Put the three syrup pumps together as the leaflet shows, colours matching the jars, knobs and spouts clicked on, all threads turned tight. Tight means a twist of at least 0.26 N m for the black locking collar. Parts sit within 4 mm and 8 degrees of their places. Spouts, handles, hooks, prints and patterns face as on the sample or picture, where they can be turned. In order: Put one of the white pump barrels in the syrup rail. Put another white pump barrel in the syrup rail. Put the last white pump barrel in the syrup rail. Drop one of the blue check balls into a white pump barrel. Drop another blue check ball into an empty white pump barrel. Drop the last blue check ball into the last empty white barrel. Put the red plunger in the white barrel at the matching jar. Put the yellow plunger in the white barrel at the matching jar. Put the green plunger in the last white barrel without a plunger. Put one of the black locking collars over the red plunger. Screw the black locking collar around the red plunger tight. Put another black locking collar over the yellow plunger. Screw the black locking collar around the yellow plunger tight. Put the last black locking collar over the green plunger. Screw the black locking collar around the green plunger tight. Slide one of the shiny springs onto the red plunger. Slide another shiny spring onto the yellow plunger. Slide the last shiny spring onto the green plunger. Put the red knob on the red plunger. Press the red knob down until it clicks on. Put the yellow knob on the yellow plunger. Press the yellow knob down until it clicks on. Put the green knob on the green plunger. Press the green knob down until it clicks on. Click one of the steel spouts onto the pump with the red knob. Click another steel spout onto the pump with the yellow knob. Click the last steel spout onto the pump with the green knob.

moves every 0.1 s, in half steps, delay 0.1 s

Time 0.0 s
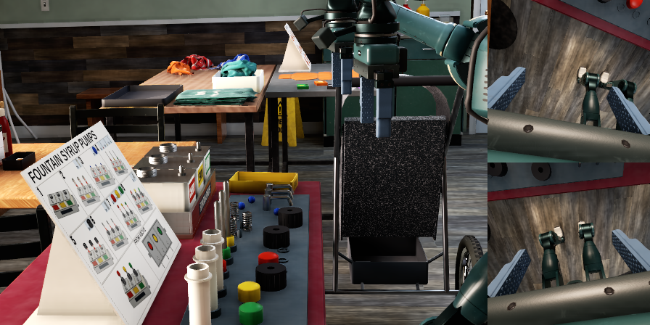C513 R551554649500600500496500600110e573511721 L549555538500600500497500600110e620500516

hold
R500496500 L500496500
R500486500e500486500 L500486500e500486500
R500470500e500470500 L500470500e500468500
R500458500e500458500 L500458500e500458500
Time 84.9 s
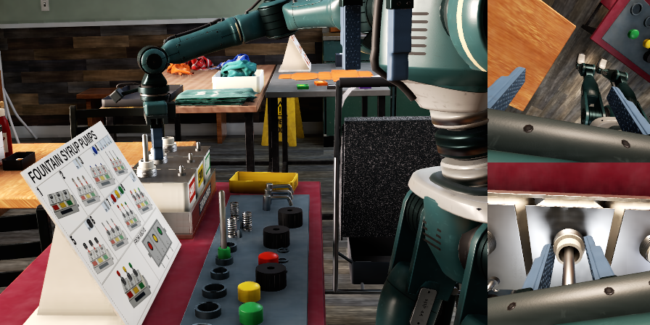C513 R448591670500600500482500598040e520516683 L534524464500600501475499597110e604478438

hold
R500500500500512500500
R499500498500550500500
R499500498500588500500
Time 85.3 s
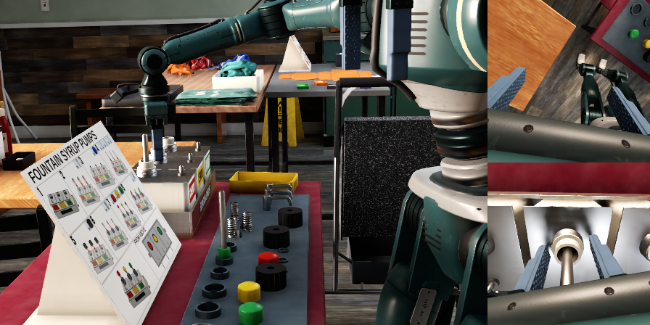C513 R449592670500600500492500600053e520516683 L534524464500600501475499597110e604478438

R500500500500606500500
R500500500501610502500
R500500500501608502500
R500500500498606501500e496494500
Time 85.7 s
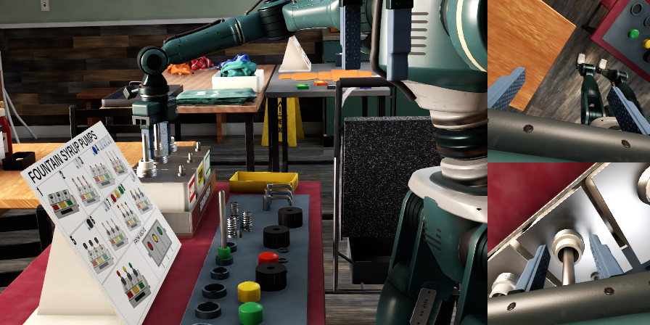C513 R448592670500600500565500576053e520517683 L534524464500600501475499597110e604478438

R500500500498596501500
R498498501500580500478
R500500500500546500500
R500500500500516500500
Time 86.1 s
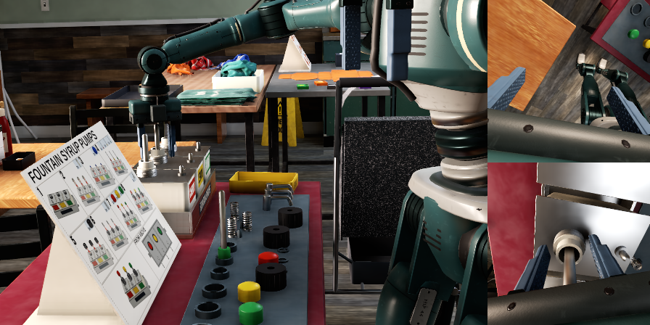C513 R448592670500600500598500520045e520516683 L534524464500600501475499597110e604478438

R499500498
hold
hold
R499500498500502500510
R499500498500502500507
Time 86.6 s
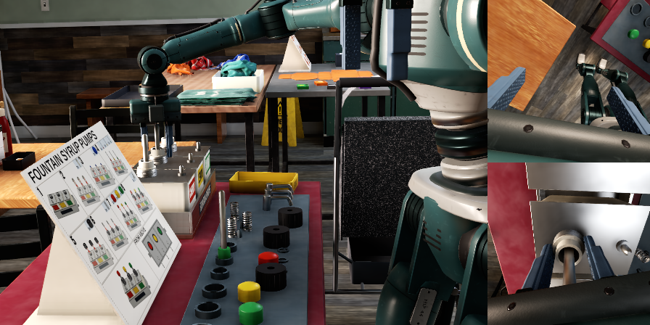C513 R448592670500600500598500518040e520516683 L534524464500600500475500597110e604478438

hold
hold
R501490502
R501472502
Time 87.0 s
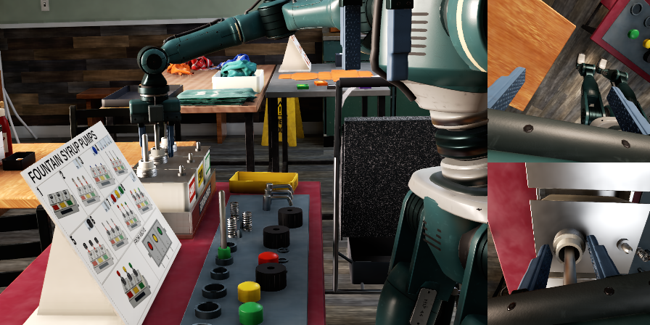C513 R448591670500600500599500517047e520516683 L534524464500600501475499597110e604478438

R500446500
R500416500
R506410487500494500500
R516430464500484500500
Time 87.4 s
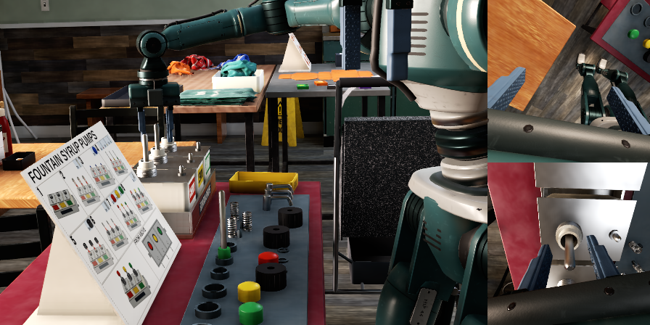C513 R448577670500600500598500518047e523513685 L534524464500600501475499597110e604478438

R526458439500474500477
R532484420499466498500
R535502412499464498500
R537510411500462500500
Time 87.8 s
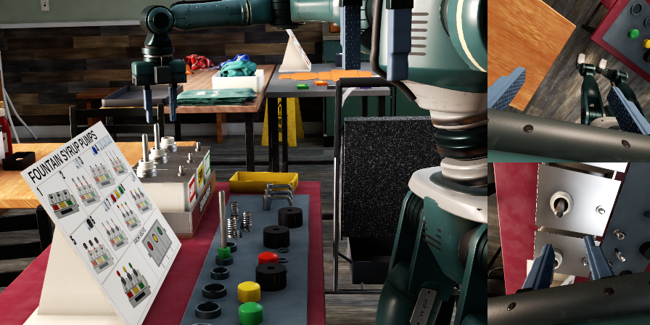C513 R455569656500600500592500538031e524512686 L534524464500600501475500597110e604478438

R539512411500462500500e490498495
R538512409499462498500e481496490
R536512409499464498500
R537514411500464500500
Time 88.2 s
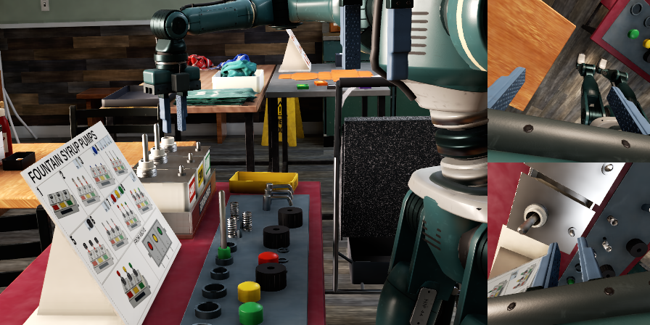C513 R464572636500600501577500563024e521512684 L534524464500600500475500597110e604478438

R537514411500462500500
R537516411499462498500
R537516411499462498500
R535516412500462500500e457504465
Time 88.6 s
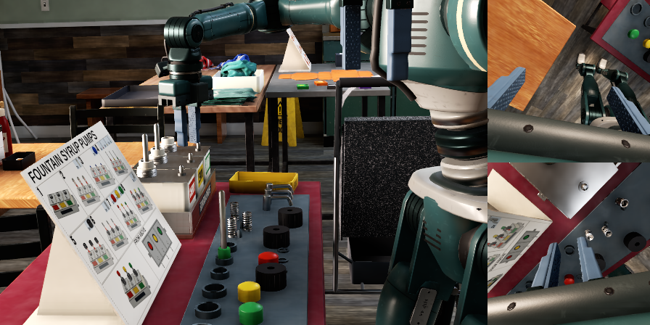C513 R472575617500600501556499583024e513514678 L534524464500600501475500597110e604478438

R537518411500464500500
R536518409497464499500
R535518412497462499500
R534518415500462500500
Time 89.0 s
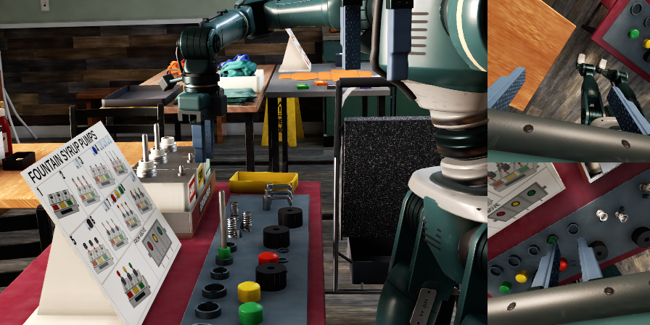C513 R481579597500600501530499595024e503516667 L534524464500600500475500597110e604478438

R532518426500468500500e459510443
R523516447500478500500
R511510472500488500500
R505504490
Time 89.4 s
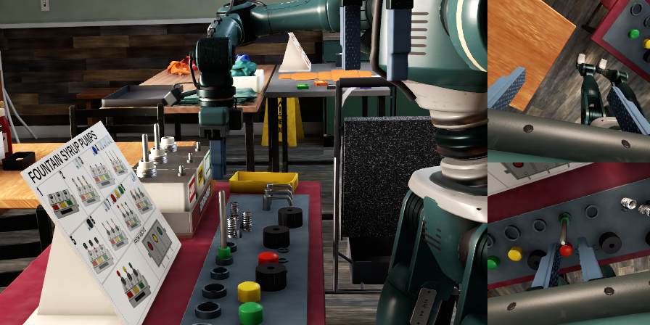C513 R487583583499600501510499600024e496518657 L534524464500600500475500597110e604478438

hold
hold
R498512501497500499500
R498524501
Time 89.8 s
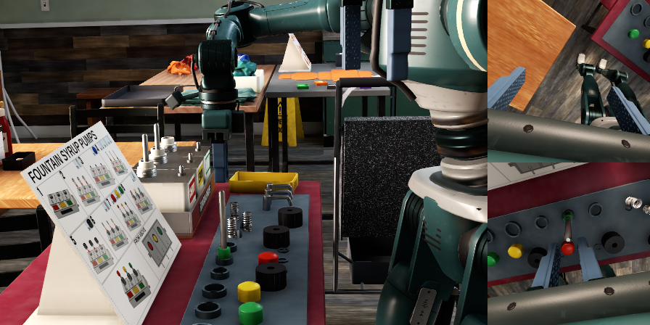C513 R487583582500600501509499600024e496519657 L534524464500600501475499597110e604478438

R500534500
R500542500
R500546500
R500544500
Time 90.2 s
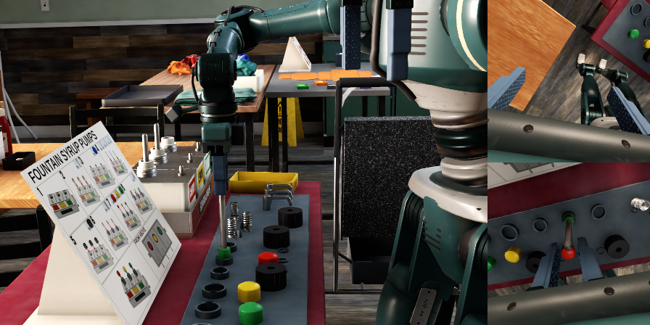C513 R487592582500600500509500600024e496523656 L534524464500600501475499597110e604478438

R500536500500498500500
R500526500500498500476
R500514500
hold
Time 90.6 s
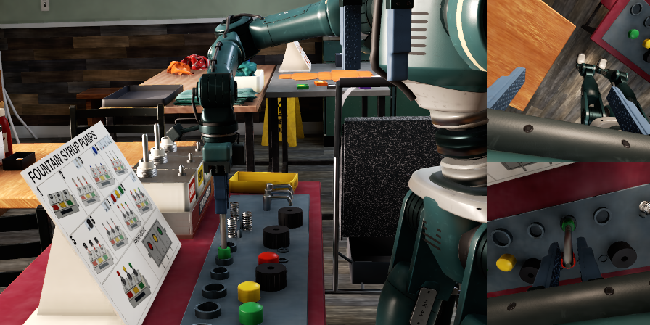C513 R487599582500600500508500600014e497526655 L534524464500600501475499597110e604478438

R500500500500502500500
hold
hold
R500486500
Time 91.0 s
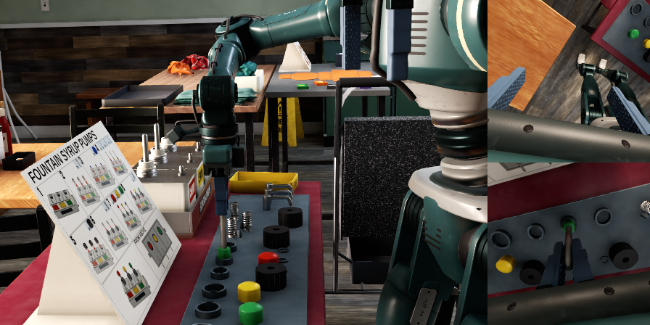C513 R487599582500600500509500600011e497526655 L534524464500600501475499597110e604478438

R500468504e499478509
R500446522500498500500
R501430542500494500500
R497428565500494500500
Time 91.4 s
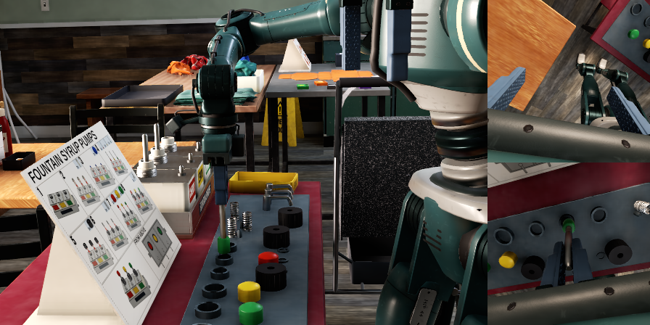C513 R487590586500600500508500600011e499520661 L534524464500600501475499597110e604478438

R492434582500494500500
R487440590500494500500
R484444594500494500500
R480450595502494499500
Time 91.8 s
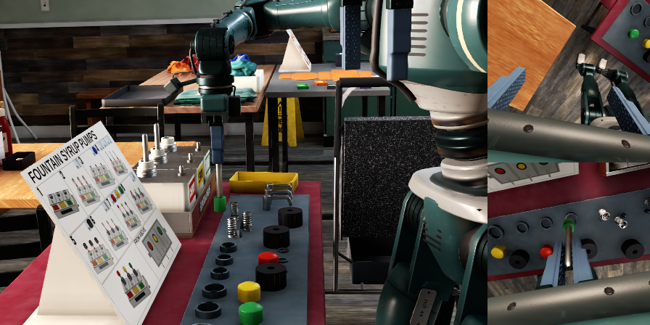C513 R485576604500600499503501600011e512513677 L534524464500600501475499597110e604479438

R478456596502494499500
R475460597500494500500
R472464600500494500500
R469466599502494499500
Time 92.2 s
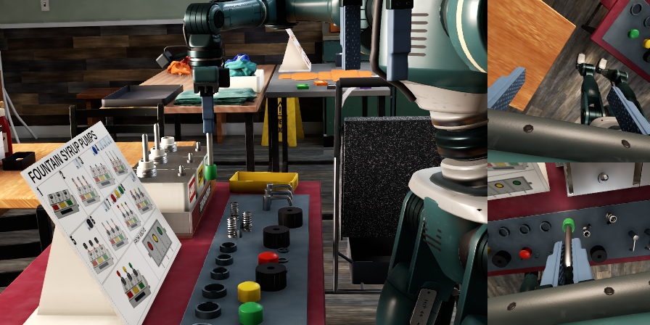C513 R479566625500600499498501600011e526511687 L534524464500600501475499597110e604479438

R469468599502494499500
R467474600503494501500
R465478601501494502500
R463480601500494500500
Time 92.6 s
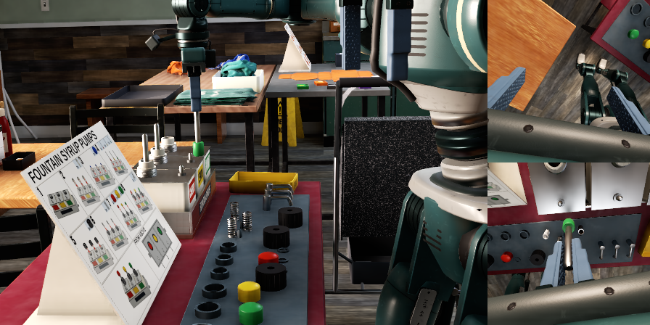C513 R472560647500600500493500600011e534510690 L534524464500600501475499597110e604479438

R463482601500494500500
R463488601502494499500
R461492602503494501500
R461494602503494501500
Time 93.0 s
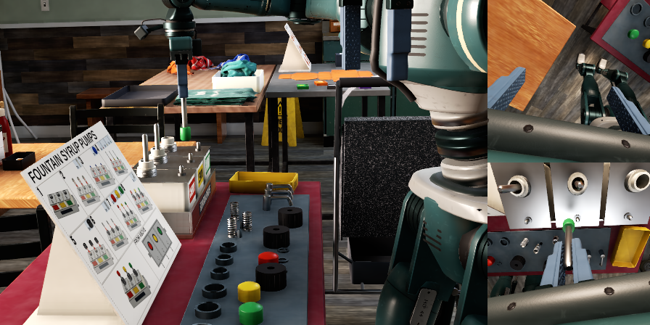C513 R463556669501600499489501599011e534510691 L534524464500600501475499597110e604479438

R461498602500494500500e475496490
R461506600500494500500e467492487 Le500496500
R463510595503494501500
R472512573503494501500
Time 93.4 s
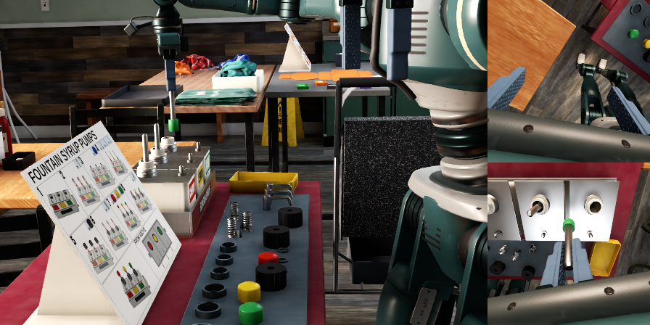C513 R454556692501600498485502599011e528509687 L534524464500600501475499597110e604478438

R483514545503496501500
R491508521
R496502506
hold
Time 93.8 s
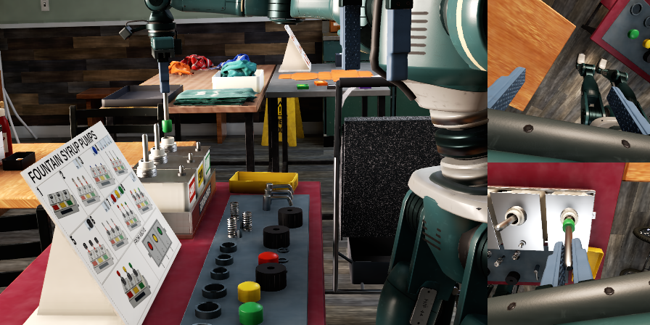C513 R451559700500600499482501598011e524509686 L534524464500600501475499597110e604478438

hold
R502510499
R502520499
R502524499
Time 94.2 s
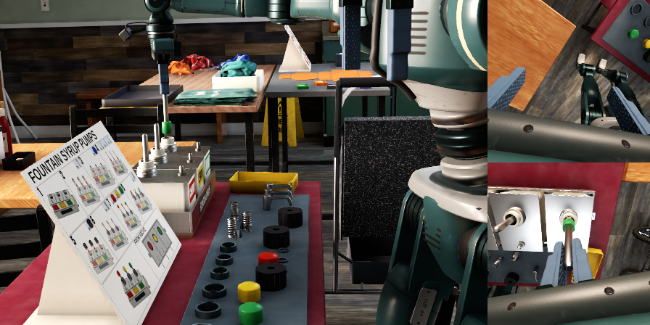C513 R451561701500600500483501598011e525510686 L534524464500600501475499597110e604478438

R499522498501500502500
R499522498
R499518498
R500512500
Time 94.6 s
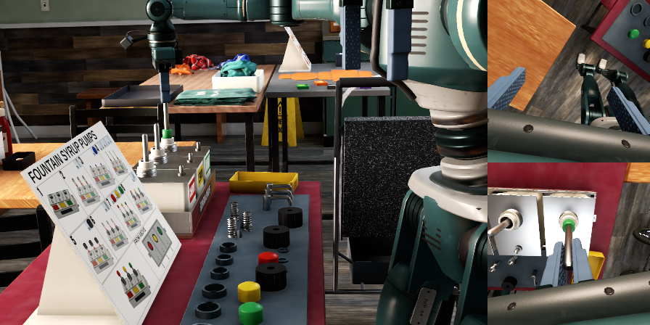C513 R451565700500600500483500598011e525511686 L534524464500600501475499597110e604478438

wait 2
R500502500
R500504500
R500516500
R500534500
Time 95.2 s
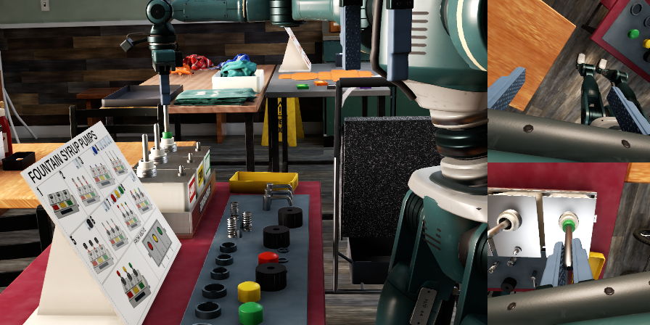C513 R451566700500600500483500598011e525511686 L534524464500600501475499597110e604478438

R500552500
R500564500
R500560500
R500550500
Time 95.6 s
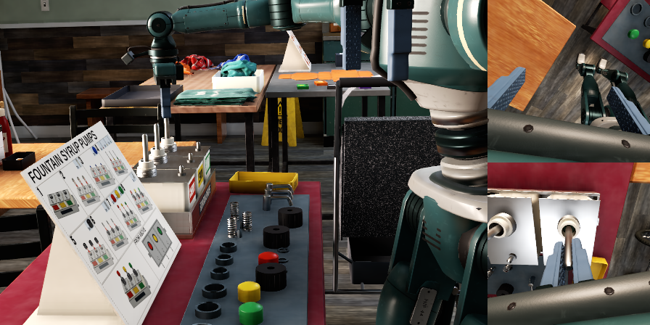C513 R451577700499600500483500598011e525513686 L534524464500600501475499597110e604478438

R500536500
R500524500
R500514500
hold
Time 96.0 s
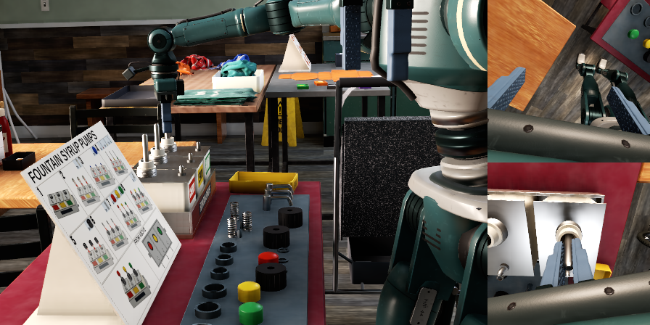C513 R451583700499600500483500598011e524515685 L534524464500600501475499597110e604478438

hold
R500504500
R500502500499500498539
hold
hold
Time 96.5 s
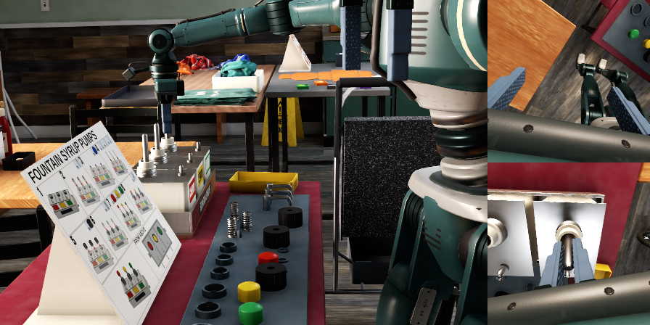C513 R451583700500600500483500598021e524515685 L534524464500600501475499597110e604478438

R499498498
hold
hold
R500502500
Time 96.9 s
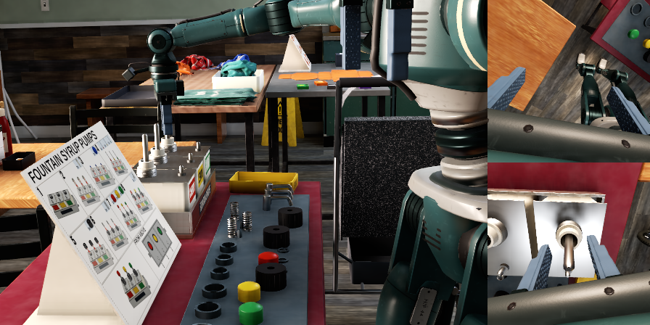C513 R451583700500600500483501598050e524515685 L534524464500600501475499597110e604478438

R500516500
R500532500
R501540502
R501538502500500500481
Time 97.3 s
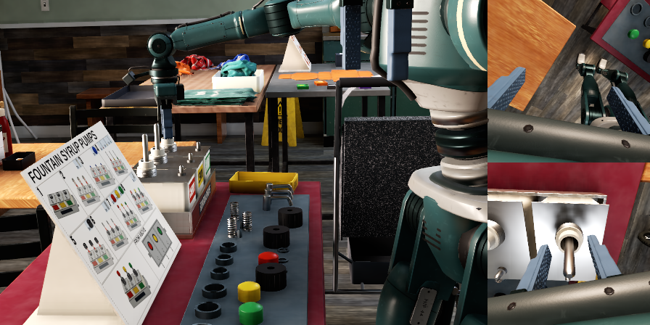C513 R451588700500600499483501598050e522516684 L534524464500600501475499597110e604478438

R500522500
hold
hold
R500502500500500500513
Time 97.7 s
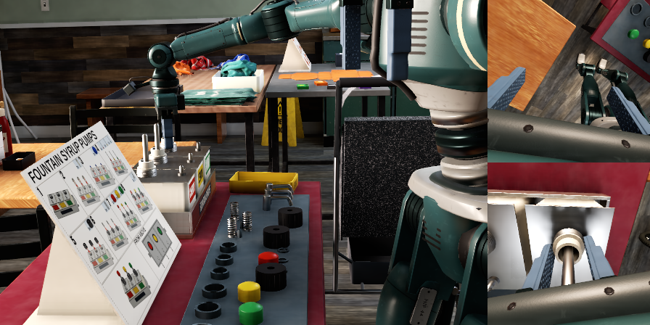C513 R451592700500600499483501598040e522517684 L534524464500600501475499597110e604478438

R500502500500498500500
R500502500500488500500e500494500
R500502500500450500500
R500502500500404500500
R500500500500380500500
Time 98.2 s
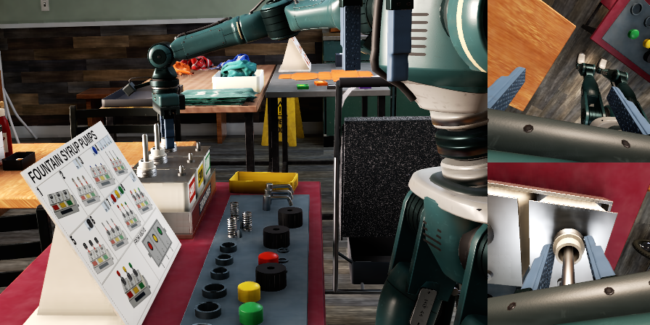C513 R451592700500600499453501588046e522517684 L534524464500600501475499597110e604478438

R500500500500380500500
R500500500500384500500
R500500500500388500500e500496500
R500500500500400500500
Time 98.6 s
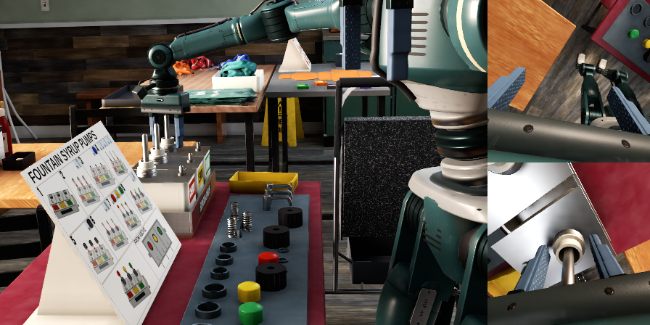C513 R451592700501600499402501521053e522517684 L534524464500600500475500597110e604478438

R500498500500418500478
R500500500500452500500
hold
hold
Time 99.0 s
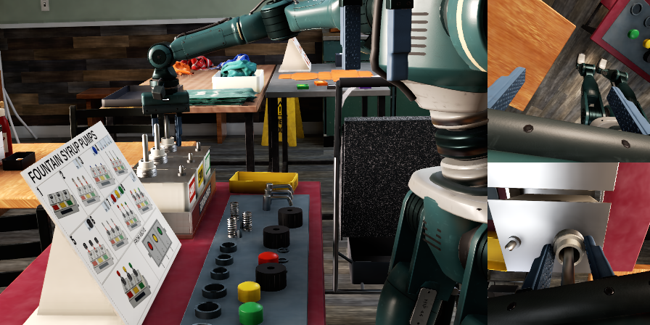C513 R451592700500600499401500483040e522517684 L534524464500600501475499597110e604478438

R500500500
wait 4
R500500500500500500510
R500500500500500500507
hold
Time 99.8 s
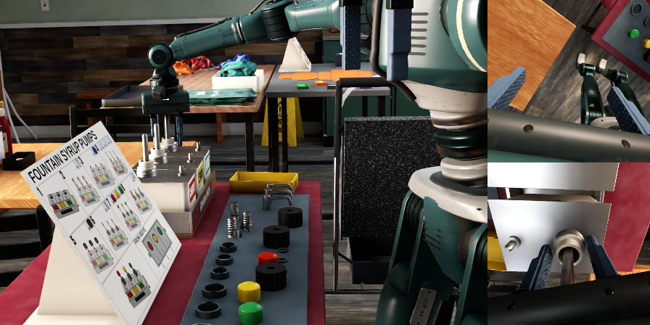C513 R451592700501600499401500483047e522517684 L534524464500600501475499597110e604478438

hold
R500490500
R500472500
R500446500
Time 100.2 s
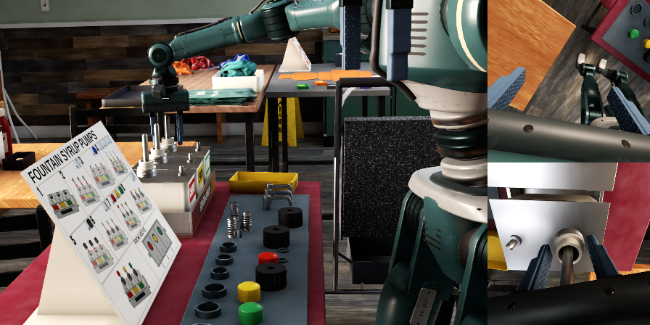C513 R451589700500600499401500483047e522516684 L534524464500600501475499597110e604478438

R500418500
R508406493500502500500
R524410478500506500500
R543438460500512500517
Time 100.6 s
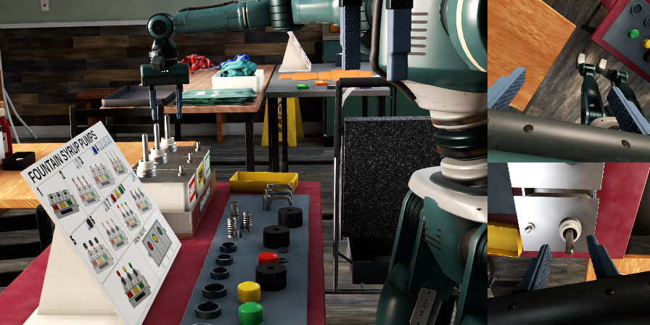C513 R453570698500600500401500485047e528512688 L534524464500600501475500597110e604478438

R561480441500516500500
R574512429499518498500
R577530426497518499500
R575540427497518499500e562496517
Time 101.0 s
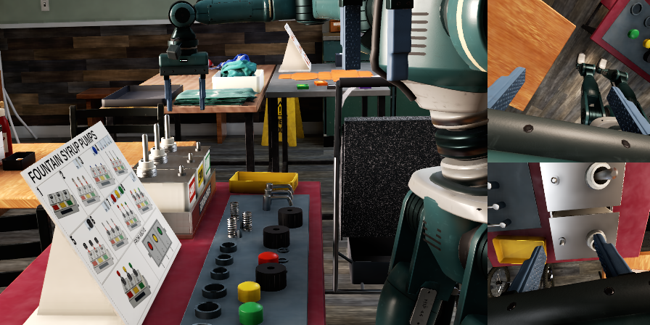C513 R469570684500600500400500498064e544510694 L534524464500600501475500597110e604478438

R573546428497518499500e554498512
R571550428497518499500e544498509
R572552430499518498500e537498507
R571554433499518498500
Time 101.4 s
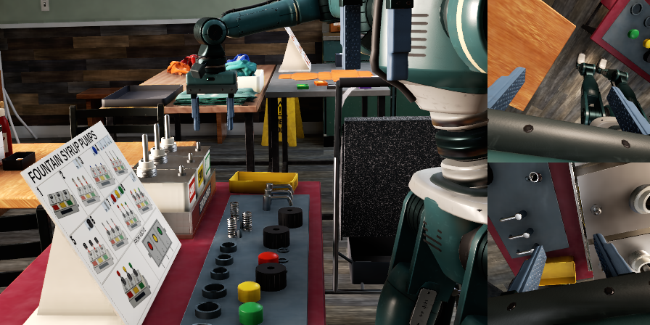C513 R485580669500600500401500511064e554509695 L534524464500600500475500597110e604478438

R569554433498518501500
R569554433498518501500
R569554433499518498500
R568556436499516498500
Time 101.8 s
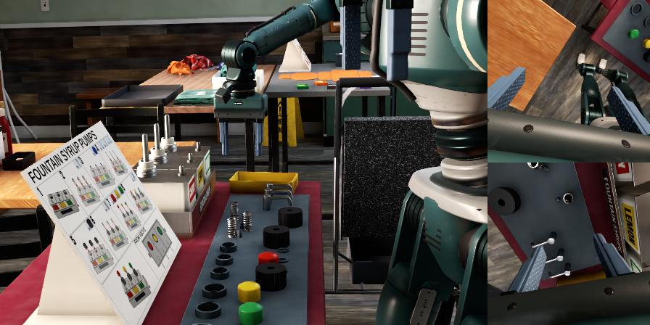C513 R500592655500600500403500525064e557508696 L534524464500600501475499597110e604478438

R567556434500516500500
R568554436500518500500
R566554437497518499500
R554548445497516499500
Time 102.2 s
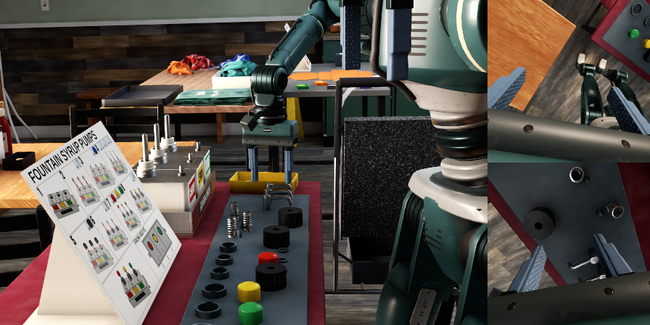C513 R516604641500600500407500537064e550509695 L534524464500600501475499597110e604478438

R539536462500512500500
R522520479
R508508493500502500500
R502502499
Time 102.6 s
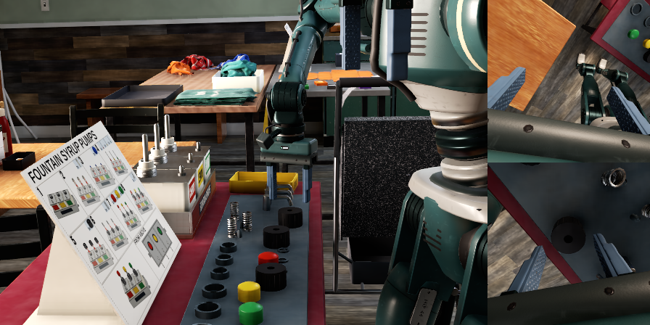C513 R521609635500600500409500542064e544512694 L534524464500600501475499597110e604478438

hold
hold
R500510500
R500520500
R498530501
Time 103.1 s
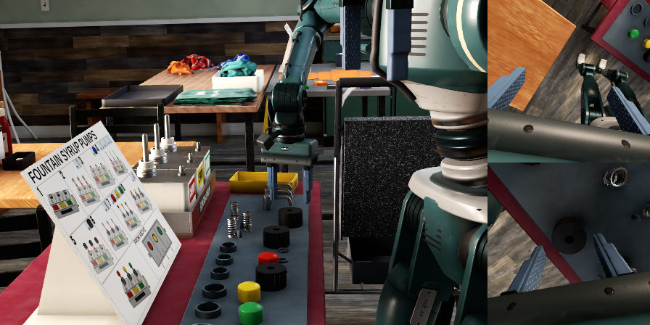C513 R521611635500600500409500542064e542513693 L534524464500600501475499597110e604478438

R499536503
R501534502
R500524500500500500460
R500512500500500500460
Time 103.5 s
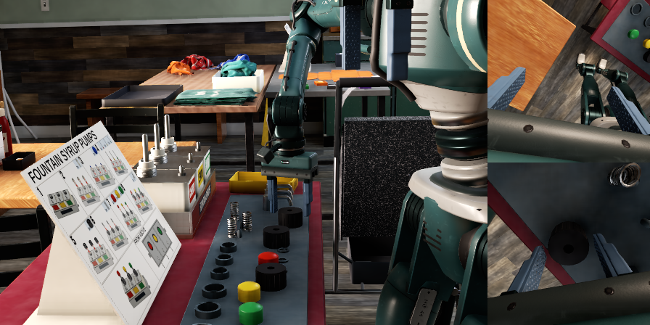C513 R521618636500600500409500542064e538516692 L534524464500600501475499597110e604478438

R500504500500502500460
R500500500500502500460
R500500500500500500490
R500500500500500500490
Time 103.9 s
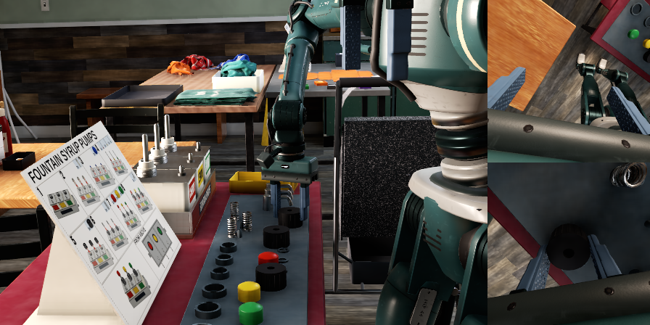C513 R521619636500600500410500543050e538516691 L534524464500600501475499597110e604478438

R500500500500500500490
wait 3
R498482501500496500500
R494462500500492500500
R477440502500482500500
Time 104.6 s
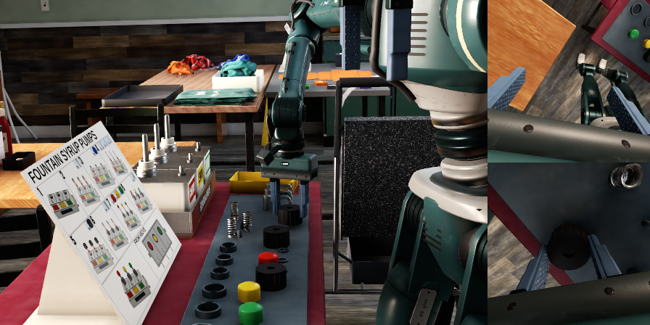C513 R521615636500600500408500540050e540514692 L534524464500600501475499597110e604478438

R458422503500472500500
R446414503499468498500
R438418504500468500500
R432422506500468500500
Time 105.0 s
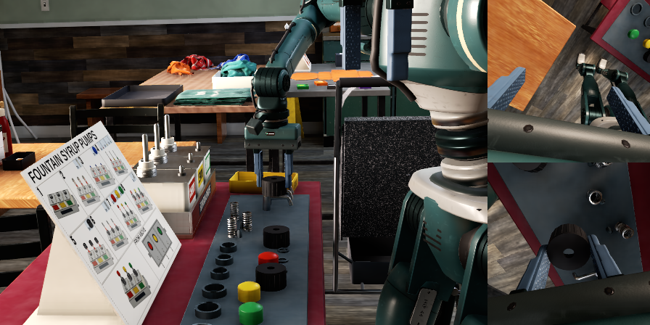C513 R510597636500600500402500518050e546510694 L534524464500600501475499597110e604478438

R427424506500466500500
R423428505500466500500
R421432506500466500500
R417436508500466500500
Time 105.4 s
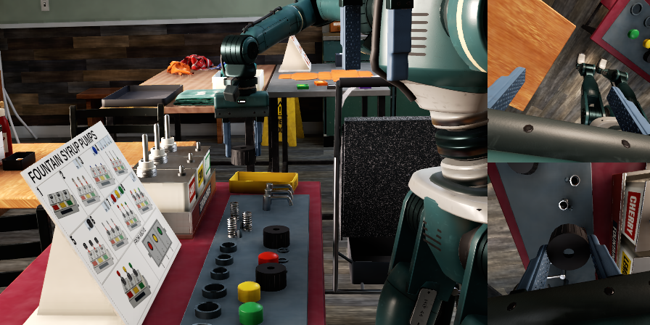C513 R493581638501600500400501493050e542511693 L534524464500600500475500597110e604478438

R416442508501468502500
R411448508501468502500e444498482
R407452507500466500500e440492476 Le500496500
R405460508500466500500e434492472
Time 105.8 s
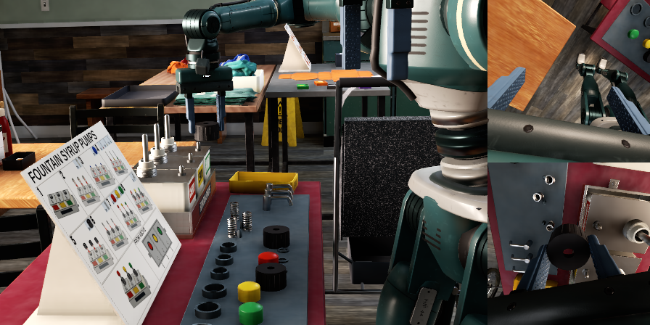C513 R473569639501600500405501468050e530510689 L534524464500600501475499597110e604478438

R403468509501468502500e436494466
R400480508501468502500e437496462
R405492508501470502500e437496457
R427506506501476502500e453500466
